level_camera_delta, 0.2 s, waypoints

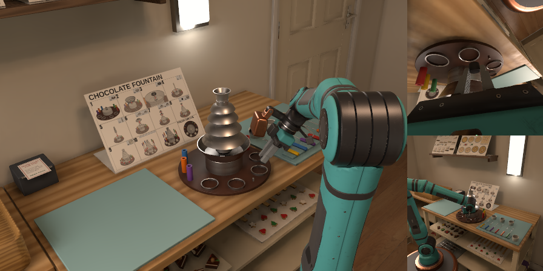R 166 651 1049, -57 82 -1, 4 1 -100, 23. Camera 729, -3 47 88, 100 5 0

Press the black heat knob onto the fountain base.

R467513463499491501490
